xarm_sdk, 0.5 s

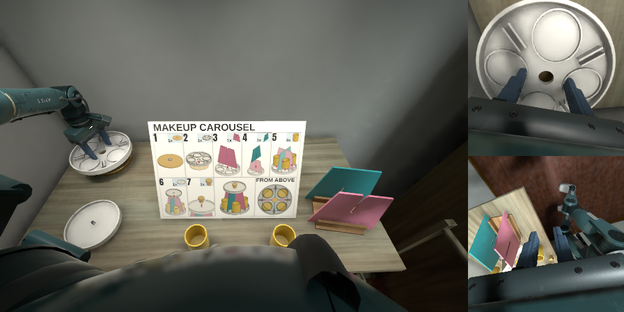R 317 -377 259, -7 25 -97, -97 -25 0, 25. L 423 640 80, -1 0 -100, -100 -4 1, 63. Base. Head 19 48. Camera 104 26 602, 63 22 -74, 33 -95 0
right.set_servo_cartesian([317.4, -376.5, 259.2, 179.7, 14.8, -75.5])
right.set_gripper_position(195)
left.set_servo_cartesian([423.2, 639.9, 80.5, 179.5, 0.0, -87.6])
left.set_gripper_position(484)
base.move(0.0, 0.0, 0.0)
head.move(19.0, 48.0)

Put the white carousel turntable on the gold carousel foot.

right.set_servo_cartesian([316.7, -376.8, 241.2, 179.7, 14.8, -75.5])
left.set_servo_cartesian([423.1, 640.0, 63.0, 179.5, 0.0, -87.6])
left.set_gripper_position(438)
base.move(0.2, 0.1, 0.0)
head.move(19.1, 48.0)
